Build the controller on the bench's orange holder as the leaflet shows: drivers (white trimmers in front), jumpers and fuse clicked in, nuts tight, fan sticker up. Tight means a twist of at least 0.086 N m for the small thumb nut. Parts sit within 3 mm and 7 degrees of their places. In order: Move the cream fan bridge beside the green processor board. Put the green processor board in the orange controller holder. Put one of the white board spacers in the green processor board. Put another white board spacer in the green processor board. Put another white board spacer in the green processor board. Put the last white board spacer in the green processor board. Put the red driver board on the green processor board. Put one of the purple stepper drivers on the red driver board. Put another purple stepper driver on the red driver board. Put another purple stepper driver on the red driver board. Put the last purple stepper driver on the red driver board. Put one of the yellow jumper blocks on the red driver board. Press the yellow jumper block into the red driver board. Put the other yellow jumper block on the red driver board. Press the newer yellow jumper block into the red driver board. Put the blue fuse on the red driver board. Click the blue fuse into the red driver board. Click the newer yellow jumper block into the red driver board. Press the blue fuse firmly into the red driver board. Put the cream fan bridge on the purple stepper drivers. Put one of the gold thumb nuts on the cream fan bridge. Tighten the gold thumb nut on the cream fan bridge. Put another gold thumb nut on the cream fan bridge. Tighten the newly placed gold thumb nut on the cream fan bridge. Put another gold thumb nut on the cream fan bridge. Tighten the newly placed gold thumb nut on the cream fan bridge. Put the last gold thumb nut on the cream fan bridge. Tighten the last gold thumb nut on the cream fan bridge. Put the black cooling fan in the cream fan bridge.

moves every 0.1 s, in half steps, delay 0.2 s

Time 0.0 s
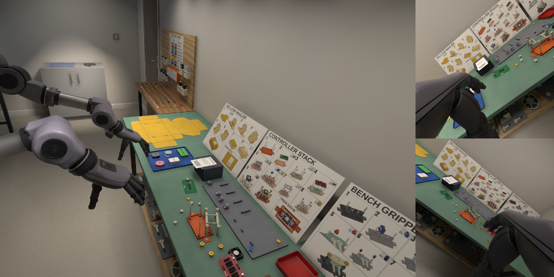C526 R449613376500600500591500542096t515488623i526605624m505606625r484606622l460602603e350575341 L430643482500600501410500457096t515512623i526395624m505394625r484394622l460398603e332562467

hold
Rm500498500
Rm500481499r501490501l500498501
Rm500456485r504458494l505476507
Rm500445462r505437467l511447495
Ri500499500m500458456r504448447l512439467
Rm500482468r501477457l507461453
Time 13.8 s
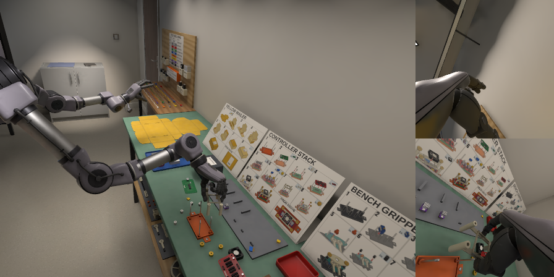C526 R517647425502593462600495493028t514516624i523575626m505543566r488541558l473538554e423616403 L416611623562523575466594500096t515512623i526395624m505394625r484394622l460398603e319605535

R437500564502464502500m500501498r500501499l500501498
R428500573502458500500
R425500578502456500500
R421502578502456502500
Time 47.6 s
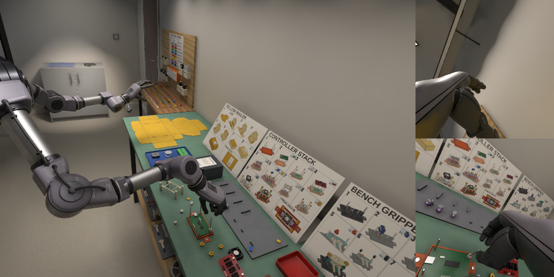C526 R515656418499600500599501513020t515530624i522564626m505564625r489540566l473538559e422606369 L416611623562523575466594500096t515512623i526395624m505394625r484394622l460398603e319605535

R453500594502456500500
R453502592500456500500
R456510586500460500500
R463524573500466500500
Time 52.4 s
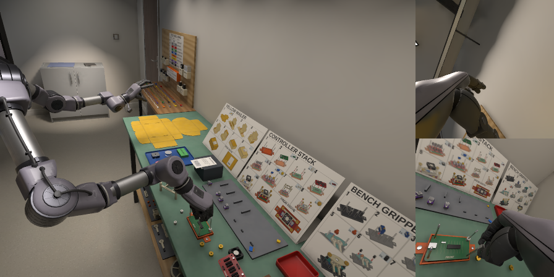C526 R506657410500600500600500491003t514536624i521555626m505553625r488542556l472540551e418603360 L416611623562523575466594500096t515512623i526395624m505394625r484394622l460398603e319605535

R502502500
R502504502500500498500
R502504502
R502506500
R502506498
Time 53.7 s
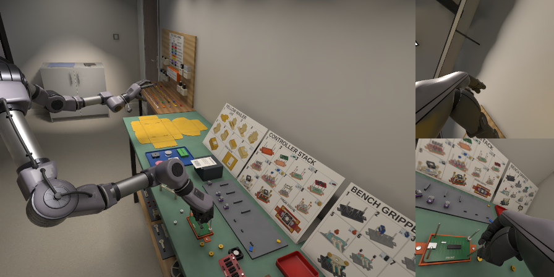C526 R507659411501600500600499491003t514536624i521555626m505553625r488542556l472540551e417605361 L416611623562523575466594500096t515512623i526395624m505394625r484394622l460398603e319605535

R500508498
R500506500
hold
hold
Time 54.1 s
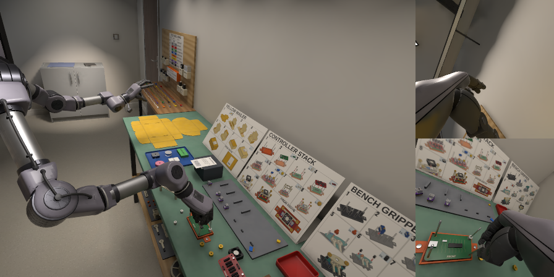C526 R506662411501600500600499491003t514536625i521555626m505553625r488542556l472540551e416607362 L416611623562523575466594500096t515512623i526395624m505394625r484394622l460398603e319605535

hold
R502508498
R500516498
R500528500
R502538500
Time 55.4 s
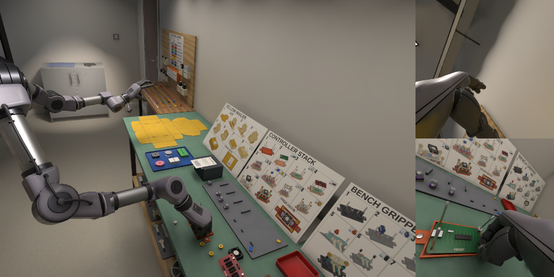C526 R506675411501600500600499491003t514536625i521555626m505552625r488542556l472540551e412615370 L416611623562523575466594500096t515512623i526395624m505394625r484394622l460398603e319605535

Rr500499500
Rt500499500i500501500m500501500
Rm500502500
Rt500497500i500503500m500504500
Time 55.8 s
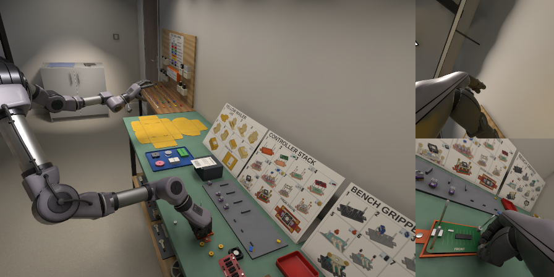C526 R506676411501600500600499491006t514534625i521556626m505553625r488542556l472540551e411615371 L416611623562523575466594500096t515512623i526395624m505394625r484394622l460398603e319605535

Rt500494499i501509499m500509500r500499503l500499502
Rt500496499i501507499r500499505l500499504
Rt500499500i500504500m500505501r500498506l500499504
Rr500499506l500499505
Rt501502500i500499500r500500505l500499504
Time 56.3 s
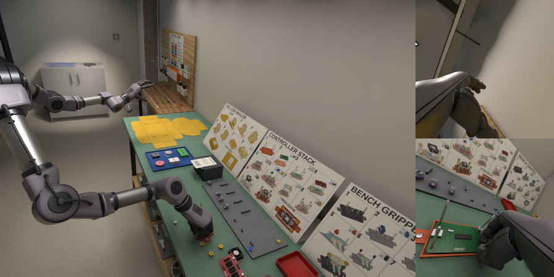C526 R506676411501600500600499491018t514529624i522563625m505561624r488541559l473539553e411615371 L416611623562523575466594500096t515512623i526395624m505394625r484394622l460398603e319605535

Rl500499503
Rr500500502
Rl500500501
R500498500
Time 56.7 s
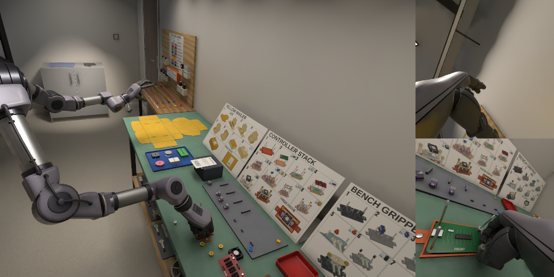C526 R506676411501600500600499491018t515530624i522563626m505563625r489540565l473538558e411615371 L416611623562523575466594500096t515512623i526395624m505394625r484394622l460398603e319605535

R500490500
R500478500
R500458498
R502440498t500498500i500501500m500502500
R502430500
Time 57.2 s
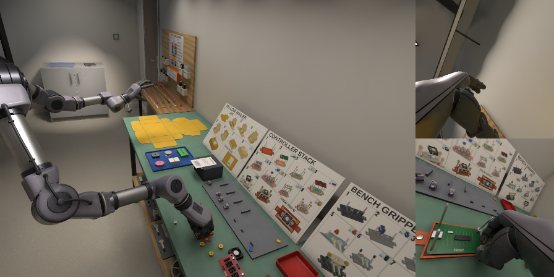C526 R506674411501600500600499491017t515531624i522563625m505563625r489540566l473538559e412614369 L416611623562523575466594500096t515512623i526395624m505394625r484394622l460398603e319605535

R500428500i500501500
R496438502500496502500
R491454505500488502500
R479476513500474502500
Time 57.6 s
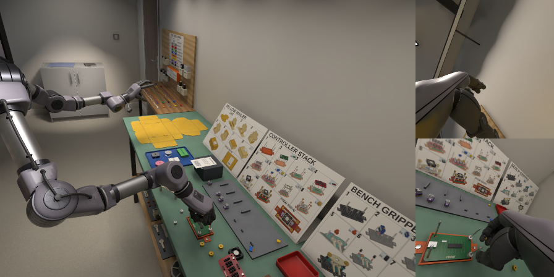C526 R506659411501600500600499491020t515529624i522564625m505564625r489540566l473538559e416606361 L416611623562523575466594500096t515512623i526395624m505394625r484394622l460398603e319605535

R466498518500460500500
R455520524502448500500
R447536527502438502500
R445552529500436502500
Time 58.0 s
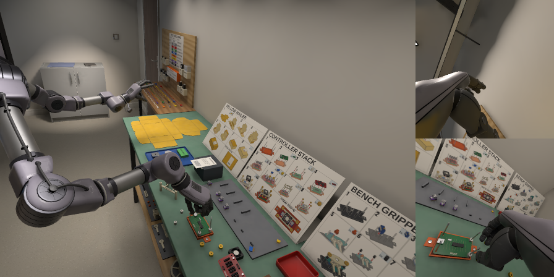C526 R502654413501600500600499509020t515529624i522564625m505564625r489540566l473538559e419595353 L416611623562523575466594500096t515512623i526395624m505394625r484394622l460398603e319605535

R443564531500434502500
R449568528502442502500
R460558521502452500500
R475538513500468500500
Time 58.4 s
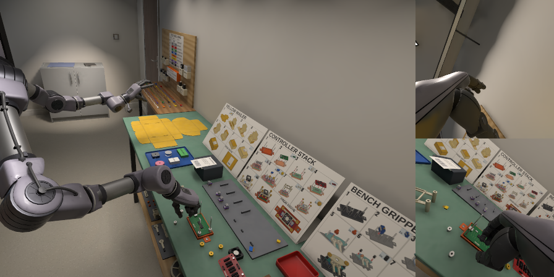C526 R490664419500600499585501553020t515529624i522564625m505564625r489540566l473538559e414596349 L416611623562523575466594500096t515512623i526395624m505394625r484394622l460398603e319605535

R485524510500482500500
R493512505500492500500
hold
hold
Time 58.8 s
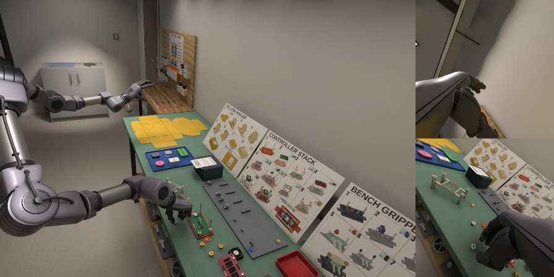C526 R484673423500600500568500573020t515529624i522564625m505564625r489540566l473538559e410602352 L416611623562523575466594500096t515512623i526395624m505394625r484394622l460398603e319605535

hold
R497512504
R495524511
R493524511
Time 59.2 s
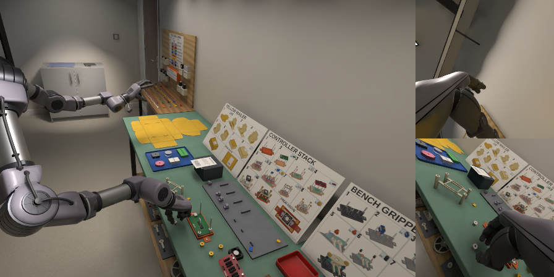C526 R484674423500600500567500574020t515529624i522564625m505564625r489540566l473538559e410602352 L416611623562523575466594500096t515512623i526395624m505394625r484394622l460398603e319605535

R497518506t500501500i500498500m500498500
R498512502t500504500i500495500m500495500
R500506500m500495500
Rt500504500i500495500m500495500
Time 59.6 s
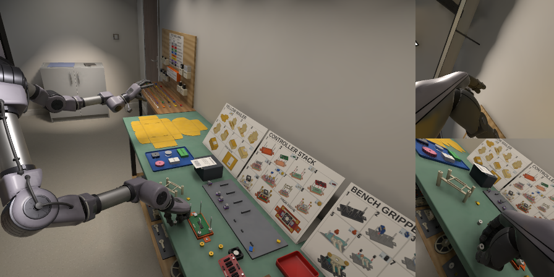C526 R483679425500600500567500574019t515530624i522563625m505564625r489540566l473538559e407608356 L416611623562523575466594500096t515512623i526395624m505394625r484394622l460398603e319605535

Rt500503500i500495500m500494500
Rt500503500i500495500m500495500
Rt500504500i499494500m500494500
Rt500501500i500498500m500499500
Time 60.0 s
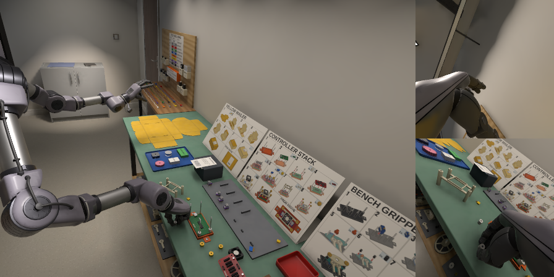C526 R483679425500600500567500574008t515534624i521557626m505556626r489540566l473538559e407609356 L416611623562523575466594500096t515512623i526395624m505394625r484394622l460398603e319605535

R500492500t501505498i500497498m500498498r500500499l500500499
R500478500500498500500t501510496i500496497m500497497r500500497l500500497
R500456500495488495500i500495498
R500438502491478489500t501509497i500494498m500497499r500500497
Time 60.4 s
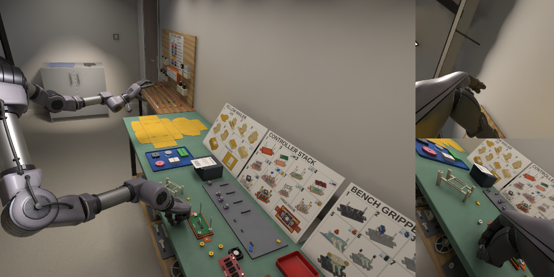C526 R482678425500600500567500574005t515535624i521556626m505554625r489540566l473538559e407608356 L416611623562523575466594500096t515512623i526395624m505394625r484394622l460398603e319605535

R500430502486470486500r500500497l500500498
R502430504482468486500t501509498i499493498m500496499l500500498
R511436509482468488500m500496498r500500497l500500498
R522446513485470490500r500501497l500501498
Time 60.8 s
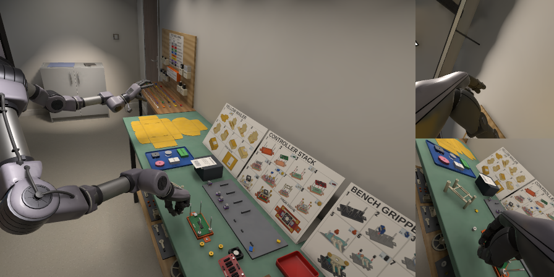C526 R483665425509599492554501584003t515536623i521556625m505553625r489540562l473538556e413597349 L416611623562523575466594500096t515512623i526395624m505394625r484394622l460398603e319605535

R534468518490476497500l500501498
R545484521492480503500t502510497r500501497l500501498
R547496524497480508500
R551498524501478510500
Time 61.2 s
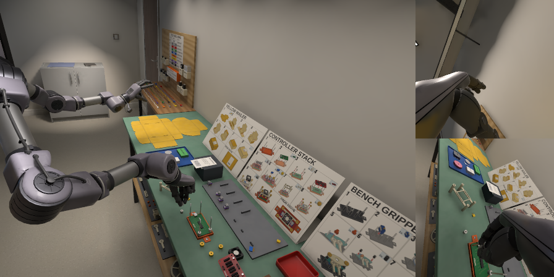C526 R489655427517597485536508593003t515536624i521555626m505553625r488541558l473539553e421590350 L416611623562523575466594500096t515512623i526395624m505394625r484394622l460398603e319605535

R551500522506478513500m500497499r500501499l500501499
R551500520508478515500
R545498519512480515500
R538498515514484514500
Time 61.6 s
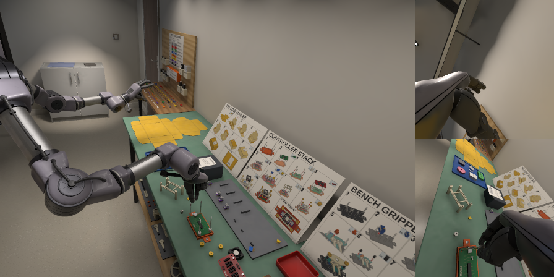C526 R500655432510599489520509598003t515536624i521556626m505553625r488542556l472540552e426599364 L416611623562523575466594500096t515512623i526395624m505394625r484394622l460398603e319605535

R525502509511490511500
R513506506509496507500
R506512501
R502514500
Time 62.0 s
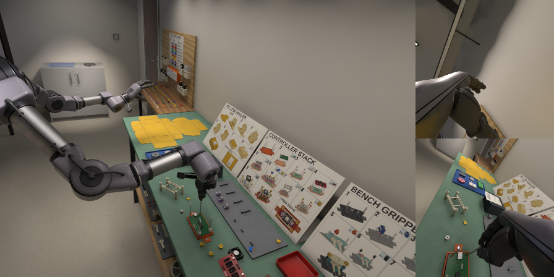C526 R506655436501600499509501600003t515536624i521556626m505553625r488542556l472540551e433601379 L416611623562523575466594500096t515512623i526395624m505394625r484394622l460398603e319605535

R500510500
hold
hold
hold
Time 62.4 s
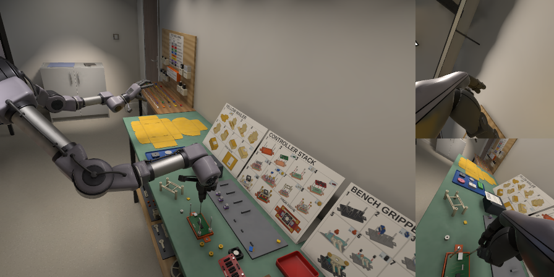C526 R507657436500600500509500600003t515536624i521556626m505553625r488542556l472540551e433601381 L416611623562523575466594500096t515512623i526395624m505394625r484394622l460398603e319605535

R500500500502500504500
R498502502505500505500
R500504504
R500508502
R500508500
